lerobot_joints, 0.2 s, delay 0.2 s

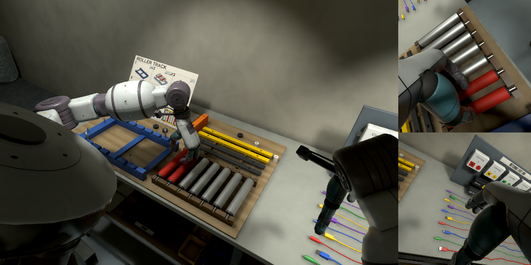R joints 105 59 -45 126 -111 102 -126, 635 -256 320, 0 0 -100, 100 0 0, 119, tips 21 -14 152, 30 130 154, 6 130 155. L joints 98 60 -61 109 90 -91 -29, 642 303 116, -10 39 -92, -23 89 40, 41, tips 21 -27 153, 30 -89 154, 6 -89 154. Torso joints 412. Base. Camera 128 -288 795, 59 55 -59, 72 -70 6
{"right_j1.pos": 104.8, "right_j2.pos": 59.4, "right_j3.pos": -45.1, "right_j4.pos": 125.6, "right_j5.pos": -110.7, "right_j6.pos": 101.8, "right_j7.pos": -125.8, "right_grip.pos": 100, "right_thumb_x.pos": 21.3, "right_thumb_y.pos": -13.6, "right_thumb_z.pos": 151.9, "right_index_x.pos": 29.9, "right_index_y.pos": 129.6, "right_index_z.pos": 153.6, "right_middle_x.pos": 5.8, "right_middle_y.pos": 130.2, "right_middle_z.pos": 154.5, "left_j1.pos": 98.0, "left_j2.pos": 60.0, "left_j3.pos": -61.3, "left_j4.pos": 109.3, "left_j5.pos": 89.8, "left_j6.pos": -91.0, "left_j7.pos": -29.0, "left_grip.pos": 35, "left_thumb_x.pos": 21.2, "left_thumb_y.pos": -27.2, "left_thumb_z.pos": 153.4, "left_index_x.pos": 30.1, "left_index_y.pos": -88.8, "left_index_z.pos": 154.4, "left_middle_x.pos": 5.7, "left_middle_y.pos": -88.7, "left_middle_z.pos": 154.2, "t1.pos": 411.6, "forward.pos": 0.0, "left.pos": 0.0, "turn_left.pos": 0.0}

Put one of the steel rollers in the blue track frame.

{"right_j1.pos": 104.6, "right_j2.pos": 59.5, "right_j3.pos": -45.1, "right_j4.pos": 125.7, "right_j5.pos": -110.7, "right_j6.pos": 101.5, "right_j7.pos": -125.8, "right_grip.pos": 100, "right_thumb_x.pos": 21.2, "right_thumb_y.pos": -13.5, "right_thumb_z.pos": 151.9, "right_index_x.pos": 30.0, "right_index_y.pos": 129.5, "right_index_z.pos": 153.6, "right_middle_x.pos": 5.7, "right_middle_y.pos": 130.2, "right_middle_z.pos": 154.5, "left_j1.pos": 100.6, "left_j2.pos": 49.1, "left_j3.pos": -63.9, "left_j4.pos": 106.8, "left_j5.pos": 86.5, "left_j6.pos": -91.8, "left_j7.pos": -21.2, "left_grip.pos": 35, "left_thumb_x.pos": 21.0, "left_thumb_y.pos": -26.9, "left_thumb_z.pos": 152.7, "left_index_x.pos": 30.0, "left_index_y.pos": -89.5, "left_index_z.pos": 154.6, "left_middle_x.pos": 5.8, "left_middle_y.pos": -88.6, "left_middle_z.pos": 154.3, "t1.pos": 413.2, "forward.pos": -0.1, "left.pos": 0.1, "turn_left.pos": 0.0}
